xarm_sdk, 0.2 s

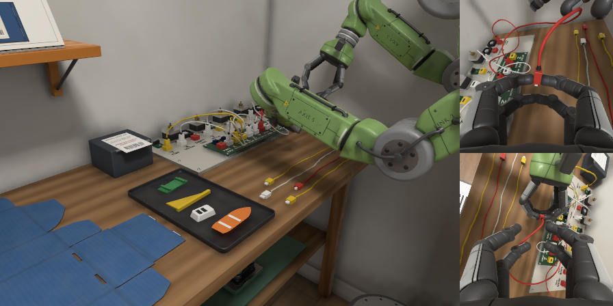R 434 -67 179, 26 48 -84, 87 26 43, 38, tips 18 -31 147, 18 23 147, -18 21 146, -18 -18 147. L 471 -8 91, 26 -79 -55, -96 -14 -25, 5, tips 18 11 130, 18 -10 130, -18 -6 131, -18 5 131. Base. Camera -28 831 416, 60 -69 -41, -75 -66 1
right.set_servo_cartesian([433.8, -67.0, 178.6, 153.0, -20.2, 116.9])
right.set_gripper_position(259)
right.move_thumb(17.9, -31.4, 147.1)
right.move_index(18.4, 22.9, 146.7)
right.move_middle(-18.4, 21.0, 146.3)
right.move_ring(-18.4, -17.7, 146.6)
left.set_servo_cartesian([470.5, -8.0, 90.6, -156.1, -52.7, -101.1])
left.set_gripper_position(34)
left.move_thumb(17.8, 10.8, 129.5)
left.move_index(18.4, -10.2, 129.8)
left.move_middle(-18.4, -6.2, 131.3)
left.move_ring(-18.4, 4.8, 131.3)
base.move(0.0, 0.0, 0.0)

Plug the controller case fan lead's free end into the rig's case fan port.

right.set_servo_cartesian([440.3, -47.4, 178.2, 153.4, -24.0, 108.3])
right.set_gripper_position(260)
right.move_index(18.4, 23.2, 146.8)
right.move_middle(-18.4, 21.3, 146.4)
right.move_ring(-18.4, -17.6, 146.6)
left.set_servo_cartesian([474.5, -16.1, 84.8, -152.0, -56.8, -104.4])
left.set_gripper_position(0)
left.move_thumb(18.0, 4.3, 125.7)
left.move_index(18.4, -1.2, 124.8)
left.move_middle(-18.4, 5.8, 124.3)
left.move_ring(-18.4, -7.2, 124.3)
